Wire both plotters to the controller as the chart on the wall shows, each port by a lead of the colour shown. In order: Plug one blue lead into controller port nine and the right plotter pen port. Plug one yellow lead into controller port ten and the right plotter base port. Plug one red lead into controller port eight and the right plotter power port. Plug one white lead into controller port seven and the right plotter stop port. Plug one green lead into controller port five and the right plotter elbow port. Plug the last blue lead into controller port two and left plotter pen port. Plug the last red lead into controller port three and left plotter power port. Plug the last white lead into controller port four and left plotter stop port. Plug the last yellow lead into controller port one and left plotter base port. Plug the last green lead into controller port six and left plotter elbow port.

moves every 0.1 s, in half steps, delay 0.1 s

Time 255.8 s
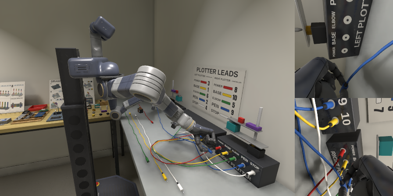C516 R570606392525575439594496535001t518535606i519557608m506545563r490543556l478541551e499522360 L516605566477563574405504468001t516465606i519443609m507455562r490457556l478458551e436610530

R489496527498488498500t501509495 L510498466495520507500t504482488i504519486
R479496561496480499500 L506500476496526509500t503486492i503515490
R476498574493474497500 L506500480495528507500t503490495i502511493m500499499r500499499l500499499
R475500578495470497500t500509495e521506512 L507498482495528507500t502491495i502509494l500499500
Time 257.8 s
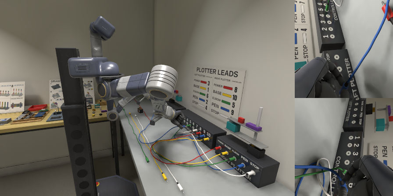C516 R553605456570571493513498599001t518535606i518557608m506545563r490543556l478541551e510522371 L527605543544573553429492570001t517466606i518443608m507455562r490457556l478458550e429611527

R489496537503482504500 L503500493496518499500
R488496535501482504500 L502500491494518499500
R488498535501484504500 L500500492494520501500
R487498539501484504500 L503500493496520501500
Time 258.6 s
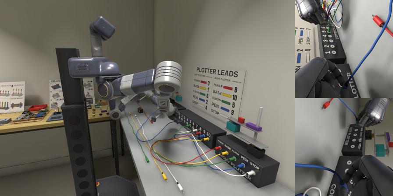C516 R548605474565575511486497599001t518535606i518557608m506545563r490543556l478541551e517519380 L529605538557576532453498588001t518466606i519443608m507455562r490457556l478458550e432610532

R496504540501484504500 L507502493494520499500
R497506539501486504500 L506502491494520499500
R498508541499488504500 L506502491496520499500
R506514544498490502500 L518510486496516501500
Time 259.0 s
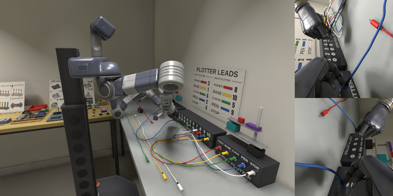C516 R547606482561577518476496597001t518535606i518557608m506545563r490543556l478541551e520519386 L531606536560577521466502594001t518466606i519443608m507455562r490457556l478458550e435609535

R515520544500494502500 L529518482496510501500
R519522537 L531522484498506500500
R517518525 L528518488
R509508513 L517510493
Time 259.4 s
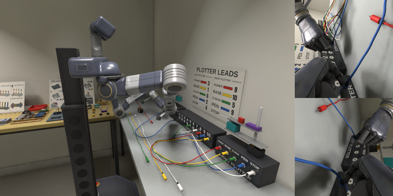C516 R551611492559578521472496596001t518535606i518557608m506545563r490543556l478541551e525522395 L538610532561578513474504597001t518466606i519443608m507455562r490457556l478458550e439608537

R503500504
hold
hold
hold
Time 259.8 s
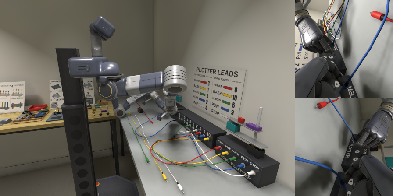C516 R552611493559578521472496596001t518535606i518557608m506545563r490543556l478541551e526524397 L539611532562578513474504597001t518466606i519443608m507455562r490457556l478458550e440608538

R498500500
L498500502
L497502505
Rt499509495i502492496
hold
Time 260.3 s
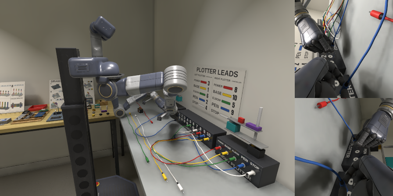C516 R552612494559578521472496596001t518535606i518557608m506545563r490543556l478541551e526524397 L539611532561578513474504597001t518466606i519443608m507455562r490457556l478458550e439608538

hold
hold
hold
Le500498512
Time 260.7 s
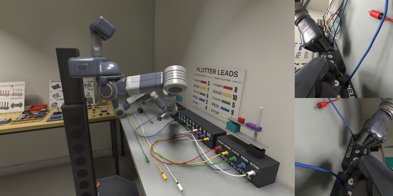C516 R552612494559578521472496596001t516535606i520558608m506545563r490543556l478541551e526524397 L539611532561578513474504597001t518466606i519443608m507455562r490457556l478458550e439608538

Le495494527
Le491490536
L498498498e490488541
Le491486547
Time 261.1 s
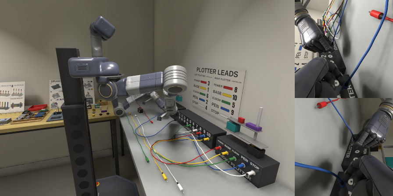C516 R552612494559578521472496596001t516536605i520558609m506545563r490543556l478541551e526524397 L539611532562578514474504597001t518466606i519443608m507455562r490457556l478458550e438607543

Le490482551
L498498500e490478553
Le490474555
Rt503508496i501491494 Le491468559
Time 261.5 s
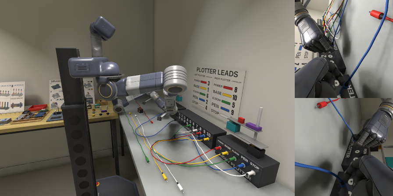C516 R552612494559578521472496596001t516536605i520558609m506545563r490543556l478541551e526524397 L539611532562578514474504597001t518466606i519443608m507455562r490457556l478458550e435603553

Le492462563
Le494456564
Le496450564
Le500444561
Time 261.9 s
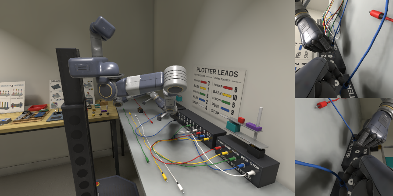C516 R552612494559578521472496596001t517535606i520557608m506545563r490543556l478541551e526524397 L539611532561578514474504596001t518466606i519443608m507455562r490457556l478458550e433595567

Le503438558
Le507432556
Le510428553
Le515424546
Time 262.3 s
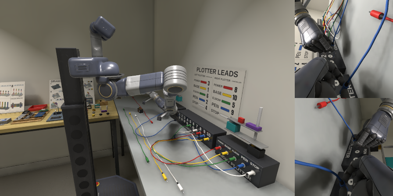C516 R552612494559578521472496596001t517535606i520557608m506545563r490543556l478541551e526524397 L539611532561578514474504596001t518466606i519443608m507455562r490457556l478458550e433581580

Le518420541
Le523420534
Le526418528
Le522438516
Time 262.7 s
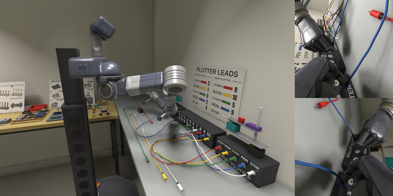C516 R552612494559578521472496596001t517535606i520557608m506545563r490543556l478541551e526524397 L539611532561578513474504596001t518466606i519443608m507455562r490457556l478458550e437564590

hold
hold
hold
R505498503498500502500 L506500501498502509500
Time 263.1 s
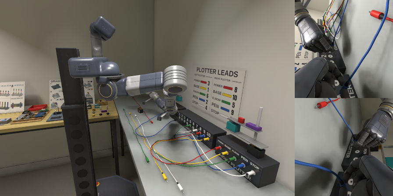C516 R552612494559578521472496596001t517535606i520557608m506545563r490543556l478541551e526524397 L539611532561578513474504597001t518466606i519443608m507455562r490457556l478458550e439555592

R511498506497500505500 L515498503495502517500
R511498504 L515498501496500513500
R509498502 L508498500499500506500
R506498501 L506498501
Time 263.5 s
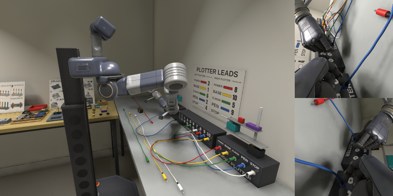C516 R554612495557580520472497596001t517535606i520557608m506545563r490543556l478541551e527521400 L542612533554583511474504597001t518466606i519443608m507455562r490457556l478458550e443555591

R506498501 L507498503
R506500501 L506498501
R508500500 L506498501
hold
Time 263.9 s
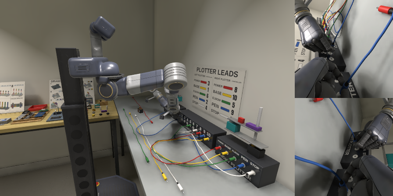C516 R556611495557580520472497596001t518535606i520557608m506545563r490543556l478541551e527521401 L543611533554583511475504597002t518466606i519443608m507455562r490457556l478458550e445556590

Rt502511495i501489494 Lt501489494
Rt502513493i501488492 Lt500490495
Rt502515492i502486491 Lt501488494i502510494
Rt502517491i501484490 Lt501486492i502512492
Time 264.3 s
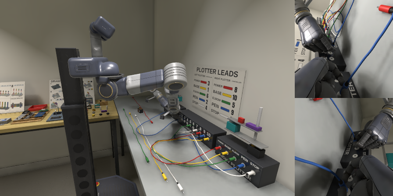C516 R556611495557579520472497596001t519535606i521557608m506545563r490543556l478541551e527521401 L543611534554583511475504597001t518466606i519443608m507455562r490457556l478458550e445556590

Rt502520488i502482487 Lt501483490i502515490
R504498499i504482488 L502500500t501482489i501517489
R506498499 Lt502480487i501518487e506496499
R510498498 L506498499
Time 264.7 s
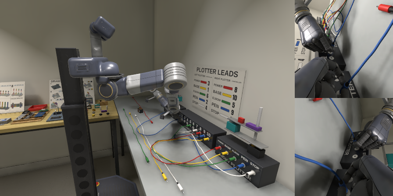C516 R556611496557580520471497596001t519535607i519557607m506545563r490543556l478541551e527521401 L544612534554583511474504597001t518465606i520443608m507455562r490457556l478458550e445556590

R512498498 L508498500
R514500499 L509500504
R515500501 L509500506
R512498500
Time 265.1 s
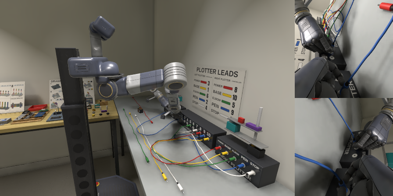C516 R557611496557580520471497596001t519535607i519557607m506545563r490543556l478541551e527521402 L545612534554584511475504597001t519465607i519443608m507455562r490457556l478458550e446555590

R512498498
hold
L505500503
Rt500516491i502486492 Lt501484491i502514491
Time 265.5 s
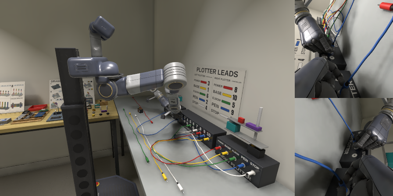C516 R557611496557580520471497596001t520535607i519557607m506545563r490543556l478541551e527521402 L545611534554584511475504597001t519465607i519443608m507455562r490457556l478458550e446556590

R504498499t500506497i501495497 L502500502t500494497i501505497
R498498498500500500500t500499500i500501500 L498498498500500500500t500501500i500499500
R491500498499498504500t500497500i499502500 L491500496498498502500t500503500i499498500
R485500495499498506500t500496500i499503500 L485500495499496504500t500504500i499496500
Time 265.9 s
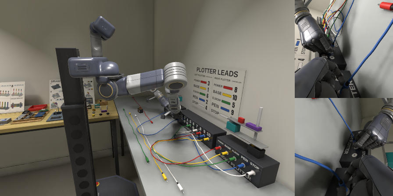C516 R557611496557580520471497596002t519534607i519557608m506545563r490543556l478541551e527521402 L545611534554584511475504597002t519466607i519443608m507455562r490457556l478458550e446555590

R476502492499498506500i499503500 L476500492499494504500t500504500
R476504490497498505500 L473500489499494504500t500501500i499497500m500500501
R484502493t499500500i499502500m500499505r500498503l500500503 L482500493t499499500m500501505r500500503l500501503
R493500497m500499506r500497504l500499503 Lm500502507r500502506l501503504
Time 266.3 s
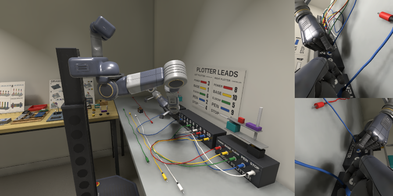C516 R553612494553583519470497595007t519531606i518561608m506545563r490543556l478541551e527519402 L540612532551585512471504595007t519469606i518439608m507455563r490457556l478458550e444553591

Rm500500506r500499505l501498506 Lm500502508r500503507l501502506
Rt499501500m500500506r500499503l500499504 Lm500500506r500501504l500501503
Rm500500505l500500503 Lm500499504r500500502l500500502
Rm500499504r500500502l500500502 Lr500500502l500500502
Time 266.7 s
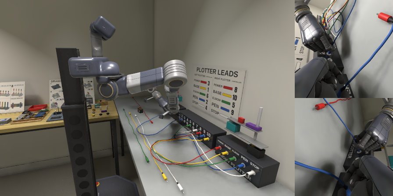C516 R552612494553583519470497595006t518532607i518562608m506544571r490541561l478540557e527519402 L540612533550586512471504595006t518468606i518438608m507457572r490459563l478461556e444553591

Rm500500502r500500502 L497498496m500500502l501501502e506492501
Rr500500502 Lr500500502l501500502e506490501
Rm500500501r500500502l500500501 L500498498r500501501
Rm500500501r500500502 Lr500501501l500500501
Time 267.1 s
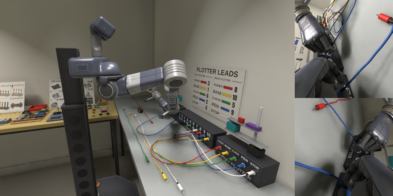C516 R552612494553583519470497595006t518532607i518562608m506543573r490540563l478540558e526519402 L540612532550586512471504595006t518468606i518438608m507457574r490459565l479462558e444552591

Rr500500502 Ll500500501
Rl501499501
hold
L502500500
L502500502
hold
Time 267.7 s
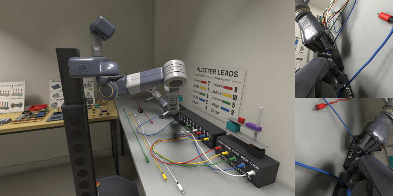C516 R552612494553583519470497595005t518532607i518562608m506543574r490540566l479539560e526519402 L540612533550586512471504595006t518468606i518438608m507457574r490460566l479461559e445552591

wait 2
Rt500505500i501495500 Lt500495500i501506500
L500500498
Ri501495500 Li501506499
Ri500495500 Li500506499
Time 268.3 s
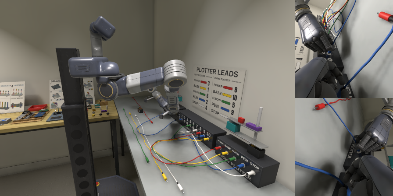C516 R552612494553583519470497595000t518536607i519559608m506543574r490540566l479539560e526519402 L541612533550586512471504595000t518465606i519442609m507457574r490460566l479461559e445552591

Ri500495500 L498498498i500505500
Rt499499500i500495500 Lt500497496i501506496m500500499r500500499l500499499
Rt500505496i501493496m500500499r500500499l500500499 Lt501486491i503514490m500500497r500500497l501500498
Rt501515491i503486490m500500497r500500497l500500497 Lt503479487i505519485l501500497
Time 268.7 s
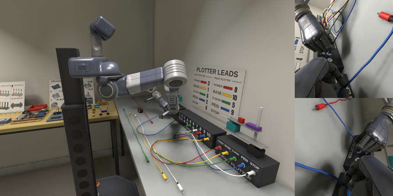C516 R552612494553583519470497595000t518536607i519554609m506543574r490540566l479539560e526519402 L541612533550586512471504595000t518464606i519447608m507457574r490460566l479461559e445552591

Rt503521486i505481485l501500497 Lt502484491i503515490m500500497r500500497l501499497
Rt502517490i503484489m500500497r500500497 Lt501489495i502511494m500500497r500500497l501499497
R502498500t501511494i502489493m500500497r500500497l501501497 L502496500t501492496i502508495m500500497r500500497
R509498502t501509496i502491495m500500497 L506496501i502509495m500500497r500500497l500500498
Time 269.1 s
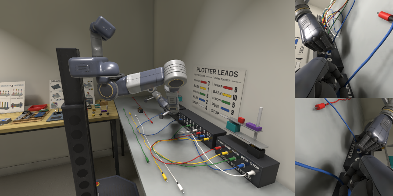C516 R552612494553583519470497595000t518538605i519552607m507543571r490540563l479539557e527519402 L541612533550586512471504595000t518463605i519448607m507457570r490460562l479460556e445552591

R515498503t501510495i502490494m500500497r500500497l500500498 L511496504t501490495i502510494m500500497r500499497l500500498
R521498502t501512494i502488493m500500497r500500497l500500498 L516498509t502488494i503512493m500500497l500500498
R529498501t501514492i503487491m500500497l500500498 L520500510t502486492i503513491m500500497r500499498l500499498
R535500501t501516491i503485490m500500497r499501498l500501498 L525500511t502484492i504515490m500500497r500499498
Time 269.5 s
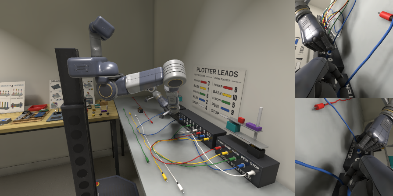C516 R553612495552583520469497595000t518538605i519552607m507543567r491540559l479539554e527519403 L541612533550586511471504596000t518463605i519448607m507457567r490459558l479460553e446553591

R539500503t501518490i503483489m500500497r499501498 L527498515t502482490i504517488m500499498
R539498503t502519489i504482487m500501498l500501499 L530498517t502481489i504518487r499499499l500499499
R539496501r500501499l500501499 L528498517m500499499r499499499
R539496501m500501499 Li504518488
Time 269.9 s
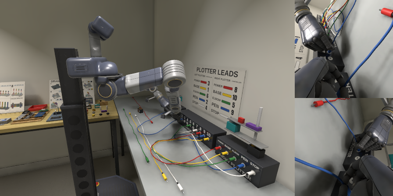C516 R555613495551584520468497595000t519538604i520552607m507544564r490541557l479541552e527519404 L543612533550586511472504596000t519463604i519448607m507456564r490458557l478459551e447554590

Ri504482488r500502499l500501499 Lr500499499
hold
hold
R520498500500502498500t501516492i503485490m500500501l500500501 L514498508502498500500t501483492i503515490m500500501r500500501l500500501
R504498499500502500500t500507497i501495496m500499505r500499502l500500503 L502498502500500500500t500493497i501505496m499501505r500500503l501502502
